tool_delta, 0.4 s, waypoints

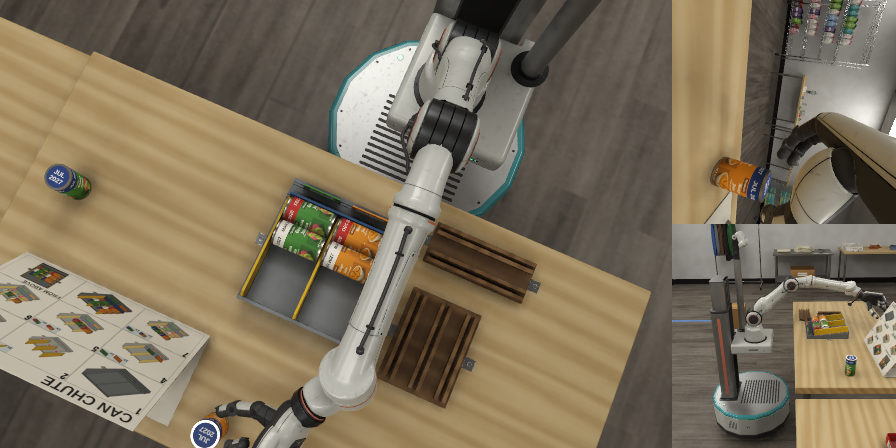R -195 1095 -210, -86 50 5, -6 -1 -100, 74, tips 21 18 177, 34 114 178, 9 114 178, -14 57 94, -30 55 85. Base. Camera 1220, 1 99 16, 100 -1 0

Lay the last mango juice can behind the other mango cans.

R534496548500500500483t500508500i500491500m500489500r500500500l500500500 B500500500
